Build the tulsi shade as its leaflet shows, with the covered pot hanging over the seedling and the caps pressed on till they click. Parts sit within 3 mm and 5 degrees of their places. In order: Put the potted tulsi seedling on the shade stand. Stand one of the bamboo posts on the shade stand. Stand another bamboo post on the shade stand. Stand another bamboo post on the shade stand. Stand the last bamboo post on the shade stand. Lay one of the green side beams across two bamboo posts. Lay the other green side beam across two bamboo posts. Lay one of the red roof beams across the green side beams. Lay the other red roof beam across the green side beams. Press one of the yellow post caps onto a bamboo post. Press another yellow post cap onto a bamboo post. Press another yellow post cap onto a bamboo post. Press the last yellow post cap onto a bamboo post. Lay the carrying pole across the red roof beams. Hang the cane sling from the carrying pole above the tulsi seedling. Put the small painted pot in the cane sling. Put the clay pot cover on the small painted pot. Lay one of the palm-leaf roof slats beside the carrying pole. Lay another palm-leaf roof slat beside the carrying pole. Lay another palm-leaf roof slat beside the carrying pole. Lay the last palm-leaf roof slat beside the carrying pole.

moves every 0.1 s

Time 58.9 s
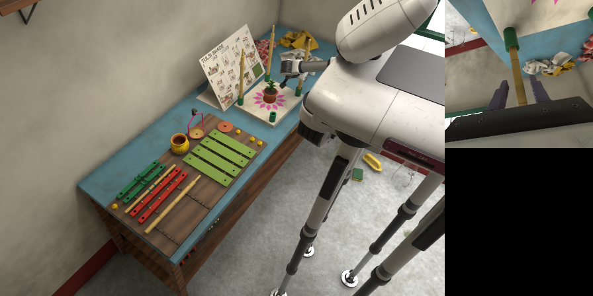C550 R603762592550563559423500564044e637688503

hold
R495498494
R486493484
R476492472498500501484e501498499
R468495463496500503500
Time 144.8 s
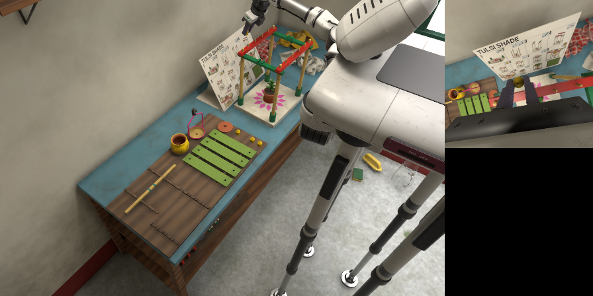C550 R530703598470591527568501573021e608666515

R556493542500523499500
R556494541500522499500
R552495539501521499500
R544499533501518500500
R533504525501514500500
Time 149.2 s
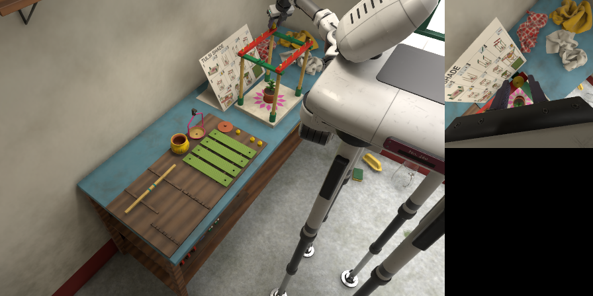C550 R563711622486591538594500535040e607670517

hold
hold
R500492500
R500480500500500500493
R496473489
R490476473
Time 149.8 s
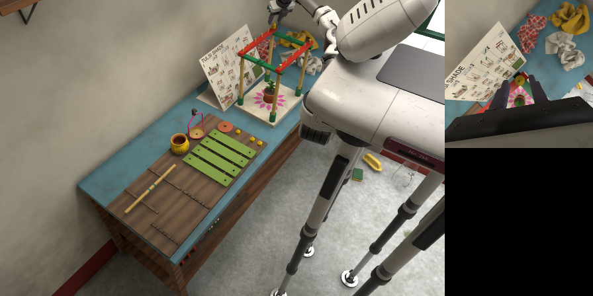C550 R563705622486591538594500535040e606667516

R486486456
R482497444499501500500e537490479
R480504438498501500500e536500481
R479505437e531506484
R479505437e525501484
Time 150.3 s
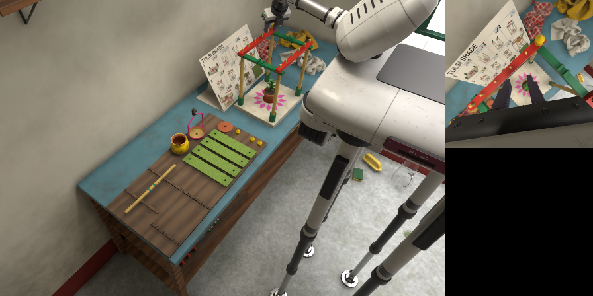C550 R553702593487592538594499534033e624663506

R478506437498500500500e519503488
R479506437e515505491
R479507437498501500500e512503492
R479513439498501499500
R478521441497500499500
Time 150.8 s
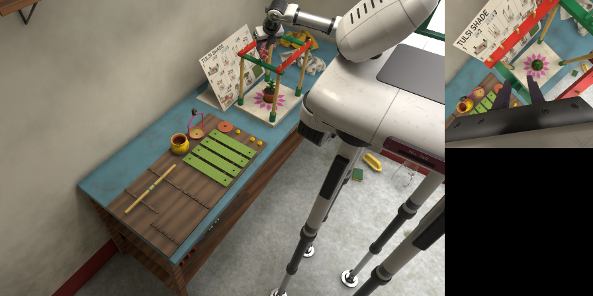C550 R543705561488592537594499533033e632663500

R478533448496499499500
R478543456496499499500
R480552466496499499500
R482557474496498499500
R483560479495498499500
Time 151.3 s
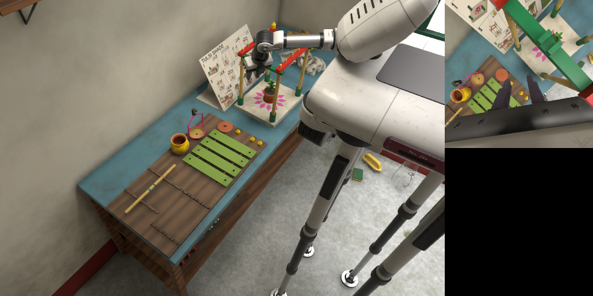C550 R532728540489594532594499535033e628667505

R484561481495498499500
R484561482496498499500
R484560482496498499500
R484560483496499499500
R484560483497499499500
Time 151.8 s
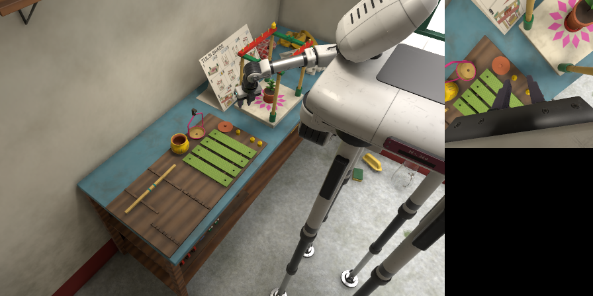C550 R524761531491597524593499538033e617682515

R485555484497498499500
R488548487497498499500
R492537492
R497527496
R499516498500500500500
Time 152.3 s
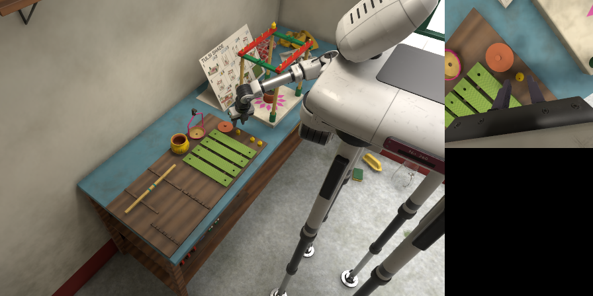C550 R519784525492598521592499540033e609696520

R500507499
R500502500
hold
hold
R500501500
R500507500
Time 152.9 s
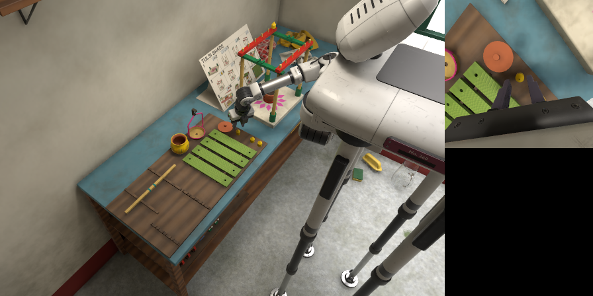C550 R519786525492598520592499540033e608697520

R500515500499500499500
R500519500
R500520500
R500517500
R500514499
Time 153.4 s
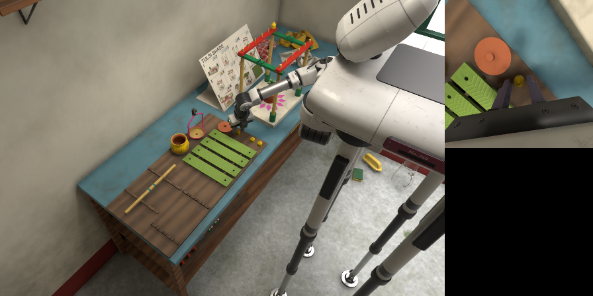C550 R519795525493598520592498540033e606703520

R500508499
R500503500
hold
R500500500500500500467
hold
hold
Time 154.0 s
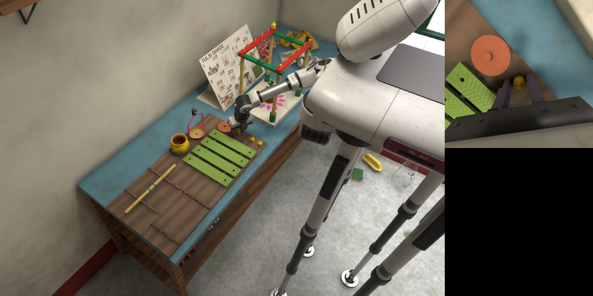C550 R519797525493598520592498540030e606704520

hold
hold
hold
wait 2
R500486501
R500470503
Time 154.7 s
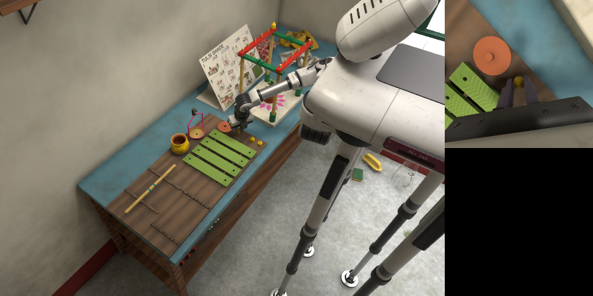C550 R519794525493598520592498540021e606703520

R501455509
R502448516
R503443522
R503441525500501500500
R504440526
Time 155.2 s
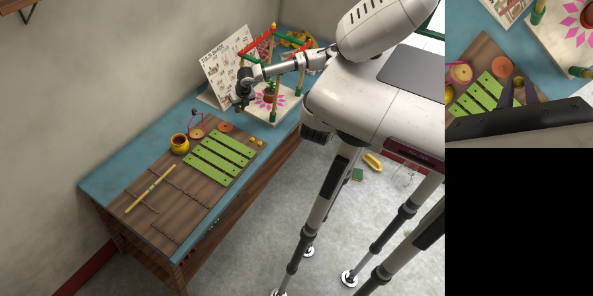C550 R520765535493598520592499539021e611686518

R504440526e507474493
R504440526
R503441527500501500500
R503441527
R503440527
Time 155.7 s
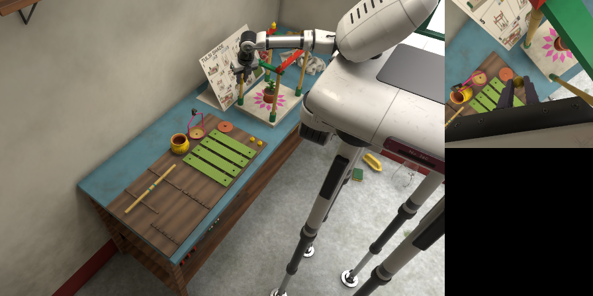C550 R521733548493598519593499538021e614672515

R504440526
R503441527500501500500
R503446533
R503453538501501500500
R502468540501502500500
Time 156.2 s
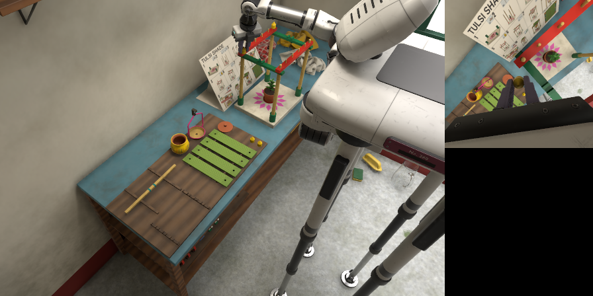C550 R523705565492598519593500537021e609662513

R501483537500502499500
R501501526
R500511513
R500511504
R500505501
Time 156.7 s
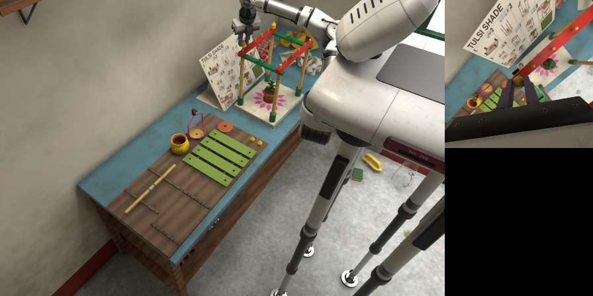C550 R523705574494598519594499535021e603663515

R500502500
hold
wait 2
R500501500
R500502500
R500503500
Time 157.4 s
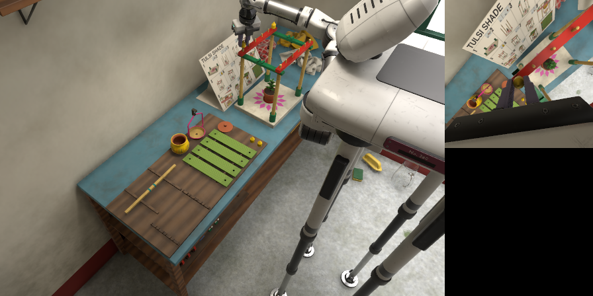C550 R523706574494598519594499535021e603663515

R500503500
R500503500500501501500
R500504500
R501504500
R501505500
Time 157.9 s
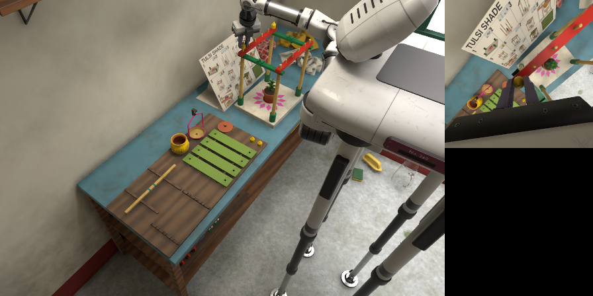C550 R523708574493598519594500534021e604664516

R500505500
R500505500
R500504499
R500504499
R500504500
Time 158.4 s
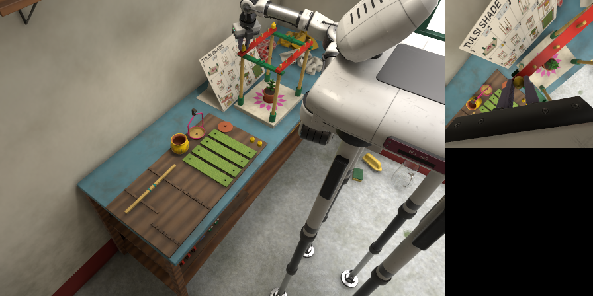C550 R523710574493598519594500535021e605665516

R500505501
R500505500
R500504500
hold
R500501501
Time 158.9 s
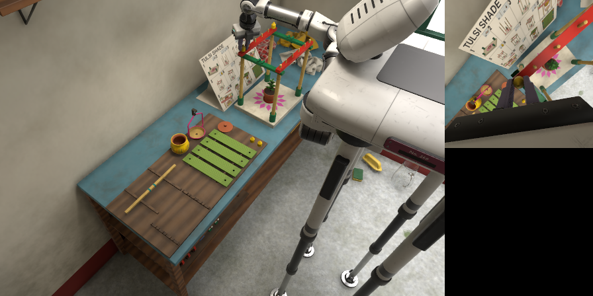C550 R523711574493598520594500535021e605665516

hold
hold
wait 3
R500501500500500499519
hold
R500501500500500500500
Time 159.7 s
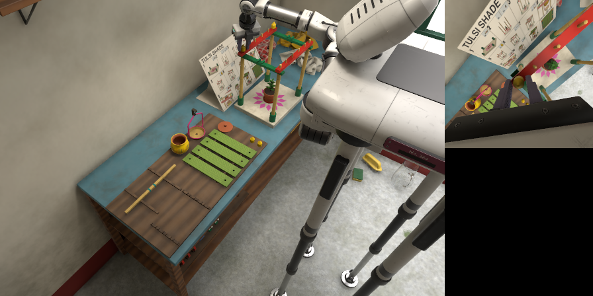C550 R523711574494598519594499534036e605665516

hold
hold
hold
R500492500
R500478500
R502476488499499500493
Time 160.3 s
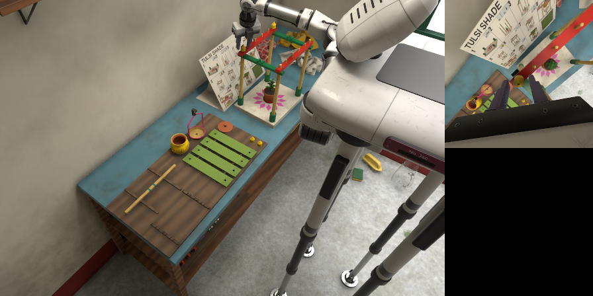C550 R523707574493598519594500534040e604663515

R505491468498496499500
R507510453497493498500
R508526446496492497500
R509538447496491497500
R509547451496490498500
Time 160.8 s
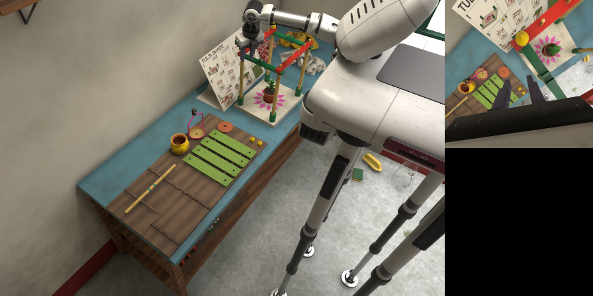C550 R527713552495599514589498545033e615663511

R508553457496489498500
R507557463496489498500
R507559467496489498500
R507559468496489498500
R507558468497489498500
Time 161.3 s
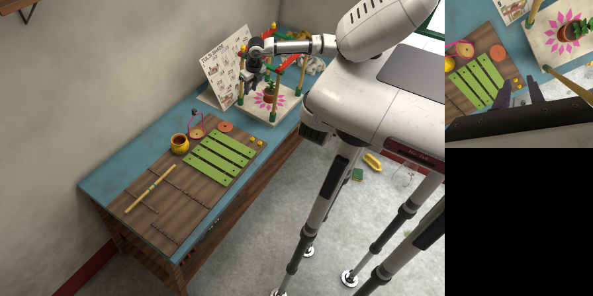C550 R531743533497600508579498562033e622675511

R507558468497489498500
R506558468497489498500e502530504
R506557469497489498500e500532504
R506554472497490498500
R505548476498491499500
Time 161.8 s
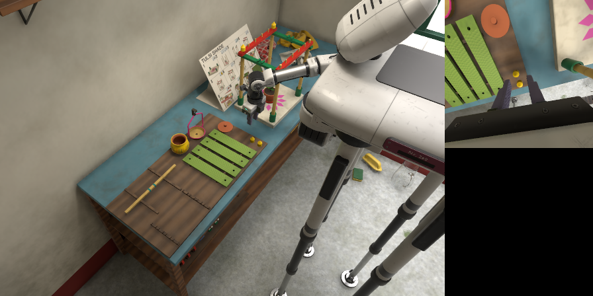C550 R535773517500600502565498576033e622691513

R504538483499494499500
R502527491499497499500
R501517497
R500509499
R500503500
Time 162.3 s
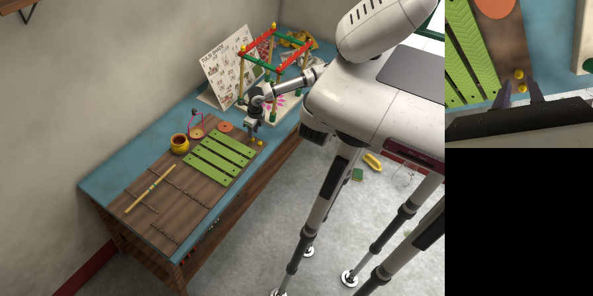C550 R536787512501600501560499580033e621697514

hold
hold
hold
R500508500500499500500
R500515501
R500519501
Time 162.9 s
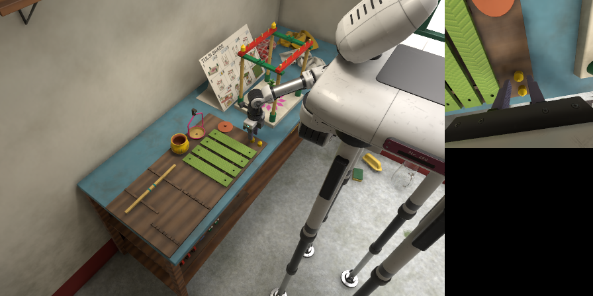C550 R536791512502600501559498580033e620699515

R500519500
R500517499
R500514500
R500508500
R500503500
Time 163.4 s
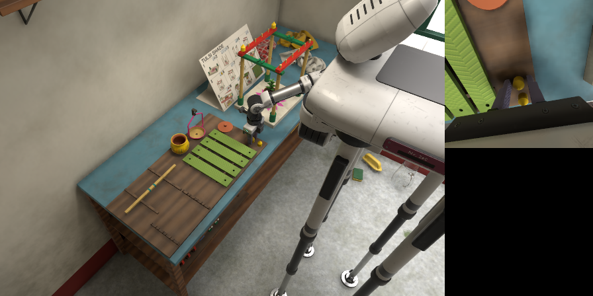C550 R536798512502600501559498580033e619704515

hold
R500500500500500501467
hold
hold
hold
hold
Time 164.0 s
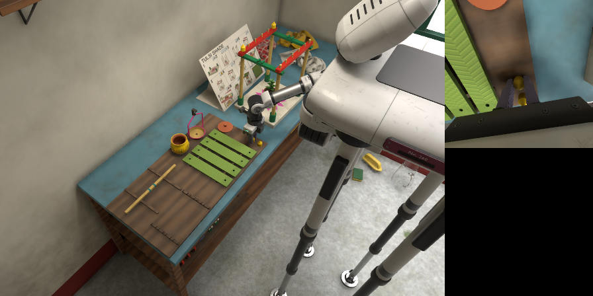C550 R536798512501600501559499580021e619704515

hold
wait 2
R500486500
R502470501
R505455502
R509447503e517468491
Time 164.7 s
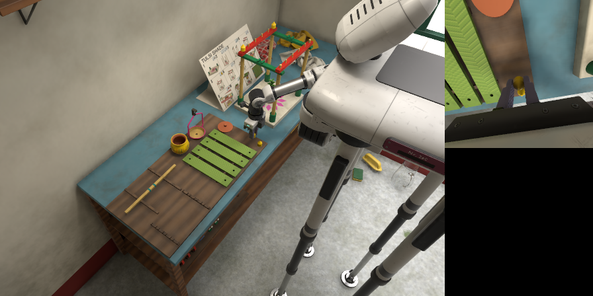C550 R537787512500600501559499580021e622697514

R511442505e518466488
R513440505e519464485
R514439505e518465483
R514438505
R514437506
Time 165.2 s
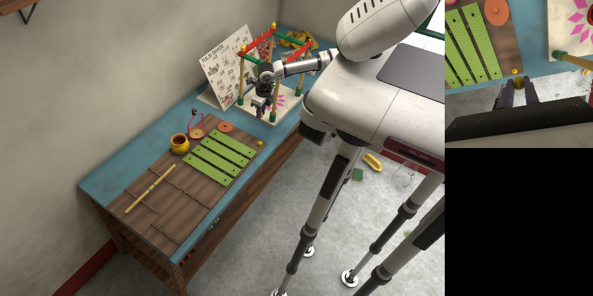C550 R542758515500600501560499580021e632678506

R514438506500501499500
R514438506
R514438507
R516440512
R520443519499501500500
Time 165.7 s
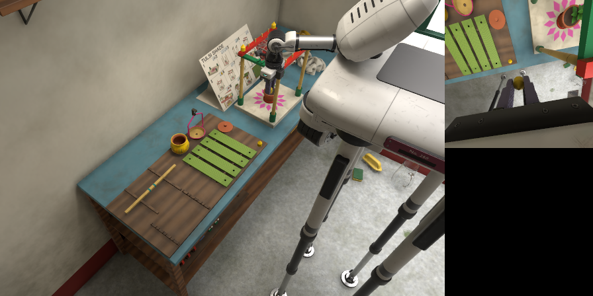C550 R549725518500600501560499580021e638664495

R525450529
R529458538500501500500
R532469546
R533478550
R534484553
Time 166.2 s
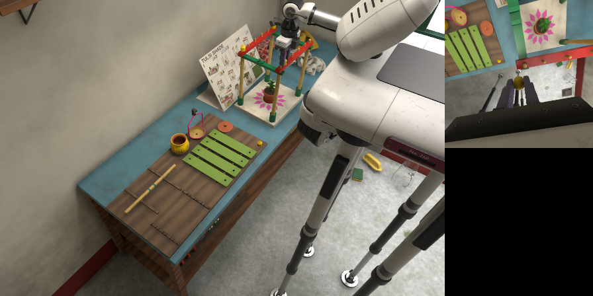C550 R564703535500600500561500579021e641661490

R535487555501501499500
R536490555
R537492555
R537497555501501500500
R538501554
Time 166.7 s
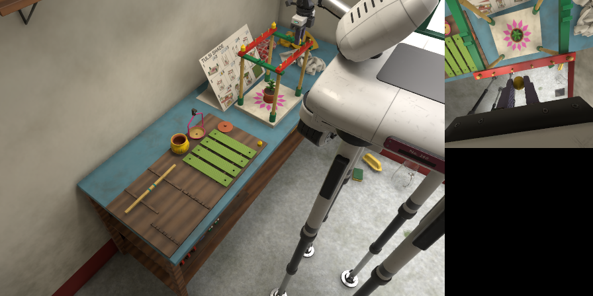C550 R584697566500600500562500578021e637663496

R538505552
R536508549500501499500
R530512541
R523515531
R514517519
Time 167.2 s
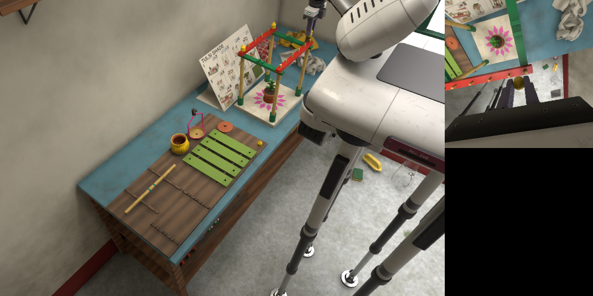C550 R600702588500600499563501578021e627667505

R507517509501500500500
R503513503
R501506501
hold
R500501500
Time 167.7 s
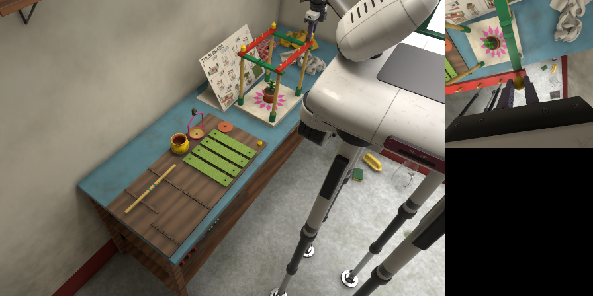C550 R602706590500600500563500578021e628669506

hold
hold
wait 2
R499501500
R499503500500501500500
R499503499
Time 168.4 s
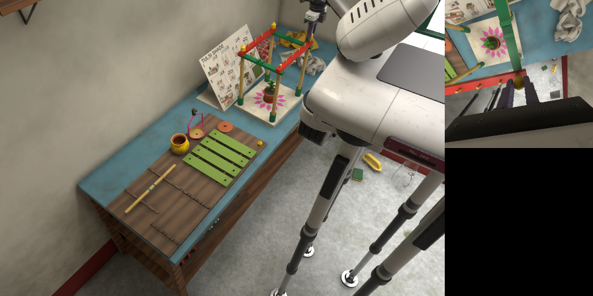C550 R602707590500600500564500577021e628670506

R500503499
R500504500
R500505500
R500505500
R500504500
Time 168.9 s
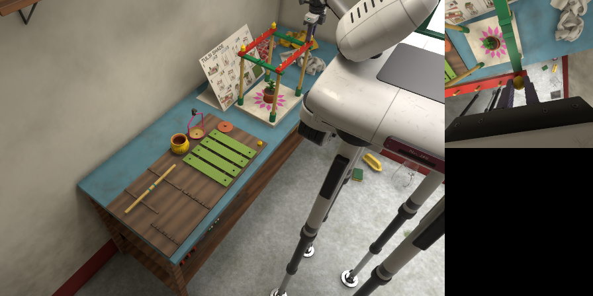C550 R602709590500600500564500577021e629671506

R500504500
R500505500
R500505500
R500505500
R500504500
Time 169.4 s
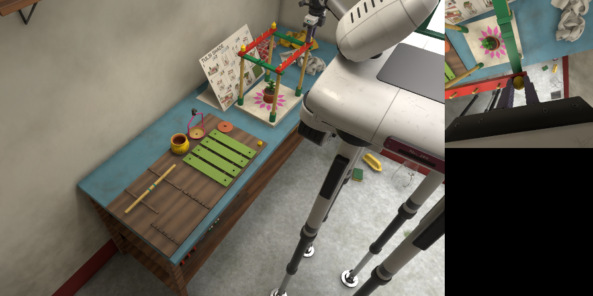C550 R602711590500600500564500577021e629672506

R500503500
R500503500
hold
hold
R500500500
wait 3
R500500500500500500519
hold
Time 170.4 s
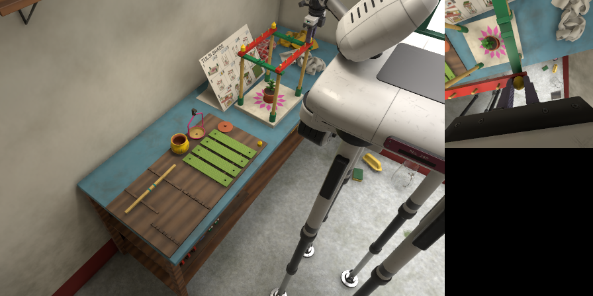C550 R602712590500600500564500577021e629672506

hold
hold
hold
hold
R500495500
R500483500
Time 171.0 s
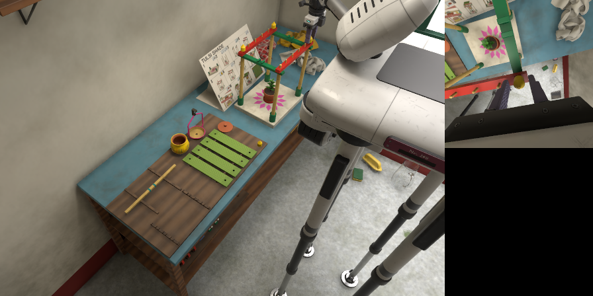C550 R602711590500600500564500577040e629672506

R496472497500497500493
R488465490500491500500
R480465480500483500500
R472471469500476500500
R470482460500470500500
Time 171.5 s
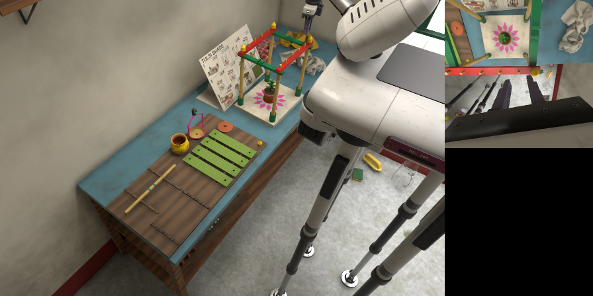C550 R592694580500600500540500592033e629664503

R474496454500468500500
R479507450499468500500
R483514447499468500500
R484518446499468500500e525503475
R484519446499468501500e522501475
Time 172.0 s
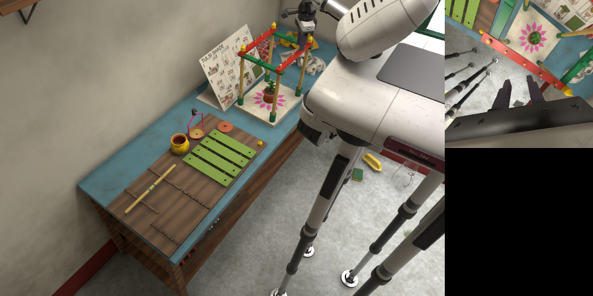C550 R582699554501600501483499599033e642665492

R484519446499468501500e520507479
R485519446499467500500e518514484
R484521447499468500500e514504482
R482526448499470500500e512503484
R480533452499473500500e509510492
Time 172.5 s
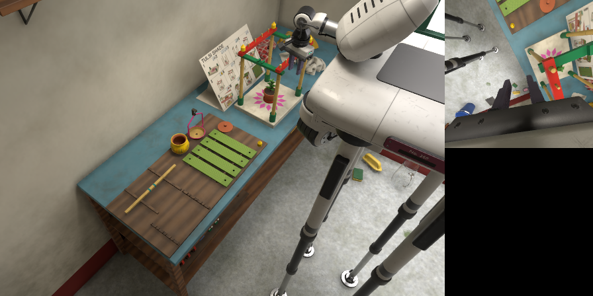C550 R575709529501600501437500577033e650667482

R478543460499480501500
R477551470499487501500
R476556479499493500500
R475557484499496500500
R475558487
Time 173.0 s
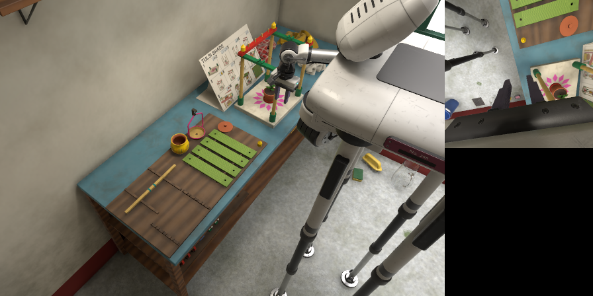C550 R562739514501600500420501560033e649678488

R476558488
R477558489
R476558488
R476557489
R478554490
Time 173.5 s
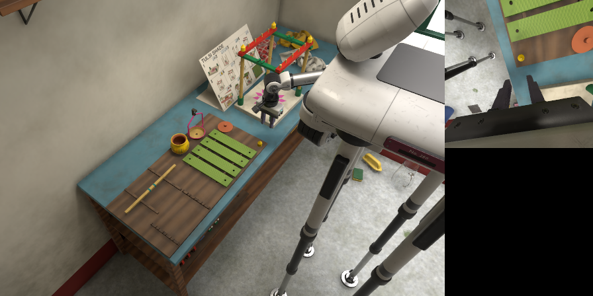C550 R549770508502600500420501560033e639692502

R482548491501499501500e480533515
R487540493e486529509
R493529497e491521504
R497518499500500500500
R499509500
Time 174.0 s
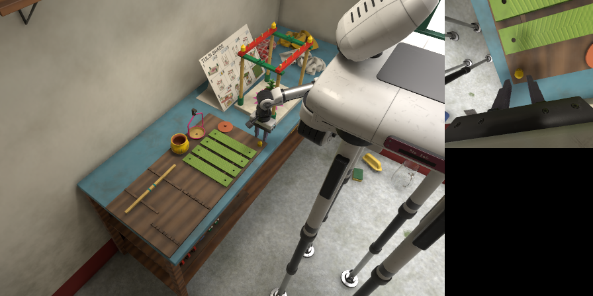C550 R545786506501600501420501560033e632705506

R500503500
R500501500
hold
hold
R500507500
R500515500
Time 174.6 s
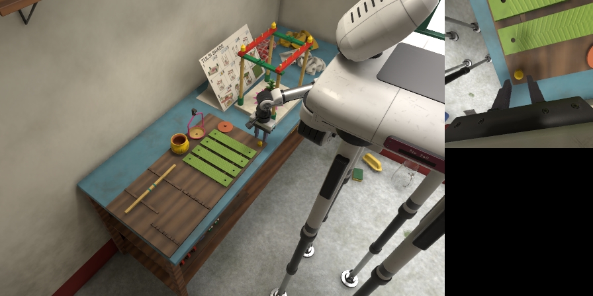C550 R545788506501600501420501560033e632706507

R500519500
R500519500
R500517500
R500514500
R500508500
